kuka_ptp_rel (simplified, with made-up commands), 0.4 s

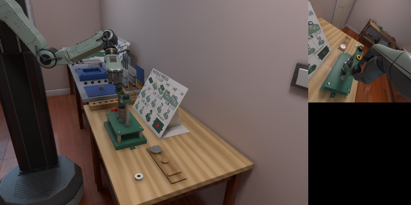R joints -71 26 88 -37 -103 66, 379 516 1011, 1 0 -100, 99 -12 1, 13, tips 18 32 149, 21 76 150, 8 53 85, -14 50 75. Torso joints 765. Base. Camera 1431 277 1397, -84 36 -40, 38 93 3

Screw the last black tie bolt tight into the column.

PTP_REL {A1 0.03, A2 -0.05, A3 0.12, A4 0.01, A5 -0.03, A6 -0.04}
GRIP(16.7)
SET_thumb({thumb_x -12.8, thumb_y -0.2, thumb_z -0.4})
SET_index({index_x 12.5, index_y 0.1, index_z -0.1})
